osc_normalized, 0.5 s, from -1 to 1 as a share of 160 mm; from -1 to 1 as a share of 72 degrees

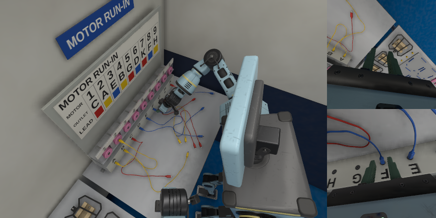R 509 -414 883, 48 -15 -86, 30 95 0, 30. L 362 204 1144, 10 2 -100, -15 99 0, 30. Base. Camera 355 273 1910, 10 -56 -83, -99 -17 -1

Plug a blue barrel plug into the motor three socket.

[-0.578, 0.227, 0.055, -0.014, 0.183, 0.490, 0.46, 0.000, 0.000, 0.000, 0.000, 0.000, 0.000, 0.46, 0.000, 0.000, 0.000]
